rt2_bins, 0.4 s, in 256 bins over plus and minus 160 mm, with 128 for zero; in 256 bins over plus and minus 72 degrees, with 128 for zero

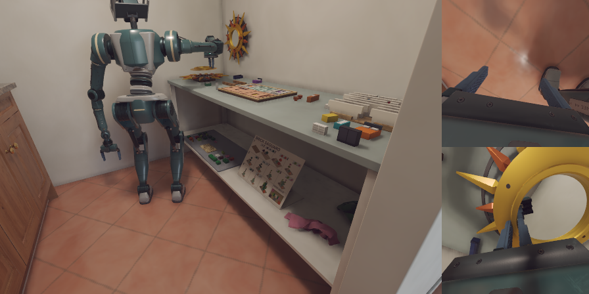R 490 -468 915, 0 0 -100, 35 94 0, 13. L 96 375 295, -1 1 -100, 0 -100 -1, 110. Base. Camera -1469 -389 1084, 90 -6 -43, -8 -100 -3

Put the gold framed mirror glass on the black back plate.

0 127 128 113 129 127 127 255 128 128 128 128 128 128 0 128 128 128
